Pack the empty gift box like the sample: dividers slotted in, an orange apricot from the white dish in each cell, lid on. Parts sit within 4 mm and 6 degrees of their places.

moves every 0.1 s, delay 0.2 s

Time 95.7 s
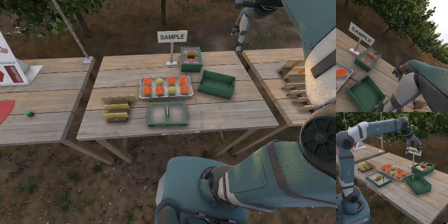C557 R568565375501600500518500598096t515488623i521606624m504606625e549528260

hold
B496500495
B486500483
B472501466
R501498497 B459502450
R501499498 B449503439
B442503432
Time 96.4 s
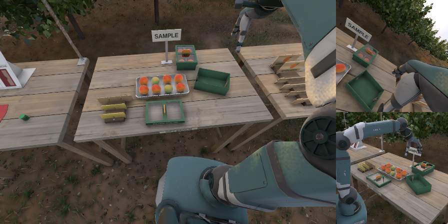C557 R568565374501600500518500598096t515488623i521606624m504606625e549528259

R500500499 B439504429
B441504430
B447503436
B456502448
B468502461
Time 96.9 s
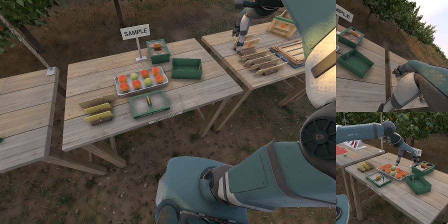C557 R568565375501600500518500598096t515488623i521606624m504606625e549528260

B481501477
R500501502
R499501502
hold
hold
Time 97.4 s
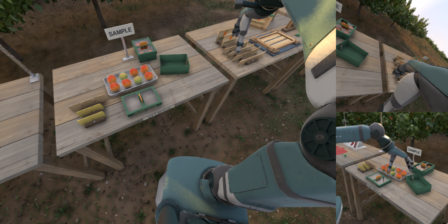C557 R568565374501600500518500598096t515488623i521606624m504606625e549528260

hold
hold
R489501506500498501500t500504501i500496501m500495500
R475503513501496502500t500512501i500488501m500488500
R459505522501494503500t500510501i500486501m500488500
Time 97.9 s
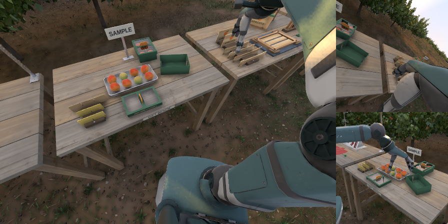C557 R566565375500600500517500598096t515489623i521604625m504605625e549528260

R448507527501493504500t500512500i500489500m500488500
R440508529501493505500t500511500i500489500m500488500
R436508528502493505500t500512500i500489500m500488500
R434508524502492505500t500512500i500489500m500488500
R432509520501492505500t500511500i500489500m500488500
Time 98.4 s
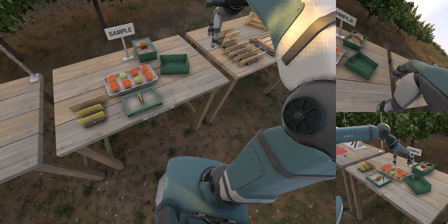C557 R541569389494600501506499600062t515508624i521584626m504585625e548529271

R431510515501493505500t500510500i500488500m500488500
R430510512501493505500t500509500i500494500m500495500
R430510507500493505500t500508500i500495500m500495500
R430512504500493505500t500503500m500497500
R429512501500493505500t500499500m500499500
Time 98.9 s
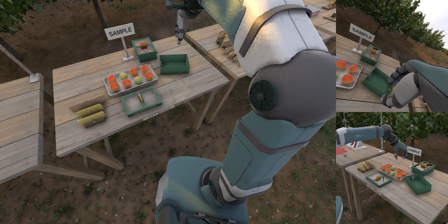C557 R506574397486599501493498600033t515523625i521570626m504571625e542533282

R429512497500493505500t500504499i500496499m500498499
R430512493500493505500t500501500i500499500m500499500
R431513490500493505500t500504499i500497499
R432513486499493505500t500501500i500501500
R433513483499494504500t500500501
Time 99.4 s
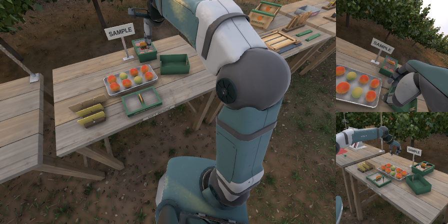C557 R471580395479598498480498598027t515525624i521567625m504568625e531537290

R434513480499494504500t500499501
R435514477499494504500
R436514474499494504500
R437514471499494504500
R439514468498494504500
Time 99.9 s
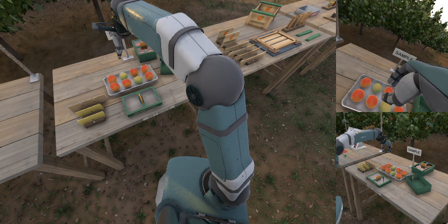C557 R438587385472596493469498595027t515525625i521567625m504568625e519543293

R441515466498494504500
R443515464498494504500
R446517462498494504500
R450522463498495504500
R456528466498495503500
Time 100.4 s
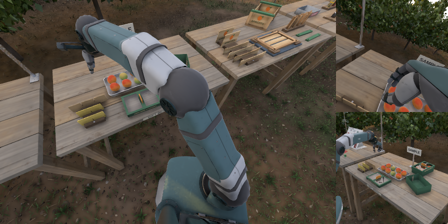C557 R407595368468594486459499591027t515525625i521567625m504568625e506549292

R468537475
R481543484499498502500
R492539492
R497530497
R499516499
